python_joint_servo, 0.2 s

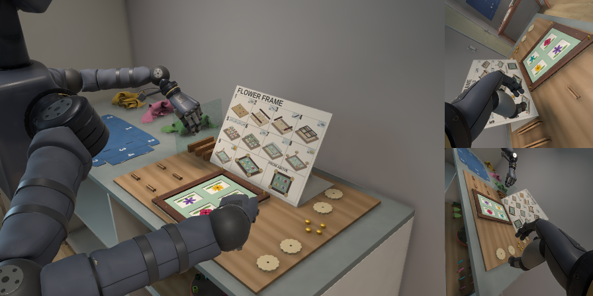R joints 113 136 -117 121 124 -57 -79, 292 -431 206, 37 17 -91, 61 69 38, 48, tips 15 15 125, 23 78 126, 6 78 125, -10 40 66, -21 39 60. L joints 67 42 -72 84 102 -56 -66, 597 131 175, 26 -9 -96, 3 100 -8, 19, tips 15 -30 124, 24 -64 126, 6 -64 125, -10 -40 66, -21 -39 60. Torso joints 753. Base. Camera -170 -944 748, 58 69 -44, 75 -66 -5
right.servo_j([1.974, 2.377, -2.044, 2.108, 2.164, -0.990, -1.374])
right.gripper.move(0.048)
right.move_thumb(0.015, 0.015, 0.125)
right.move_index(0.023, 0.078, 0.126)
right.move_middle(0.006, 0.078, 0.125)
right.move_ring(-0.010, 0.040, 0.066)
right.move_little(-0.021, 0.039, 0.060)
left.servo_j([1.173, 0.732, -1.248, 1.460, 1.780, -0.978, -1.152])
left.gripper.move(0.019)
left.move_thumb(0.015, -0.030, 0.124)
left.move_index(0.024, -0.064, 0.126)
left.move_middle(0.006, -0.064, 0.125)
left.move_ring(-0.010, -0.040, 0.066)
left.move_little(-0.021, -0.039, 0.060)
torso.move(0.753)
base.move(0.000, 0.000, 0.000)

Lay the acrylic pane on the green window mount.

right.servo_j([1.975, 2.377, -2.045, 2.108, 2.164, -0.990, -1.375])
right.move_thumb(0.015, 0.014, 0.125)
left.servo_j([1.216, 0.725, -1.231, 1.320, 1.825, -1.022, -1.291])
left.move_index(0.023, -0.064, 0.125)
left.move_middle(0.006, -0.063, 0.125)
